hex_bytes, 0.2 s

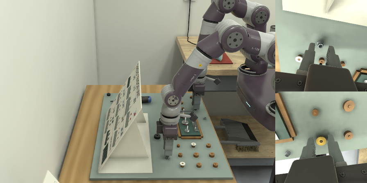R 279 743 1365, 0 100 0, -2 0 100, 29. L 115 728 992, -1 100 0, -1 0 100, 27. Base. Camera 781, 0 44 90, 100 0 0

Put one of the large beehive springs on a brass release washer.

7FF803827800800800B16800800800800800800B5B800800800
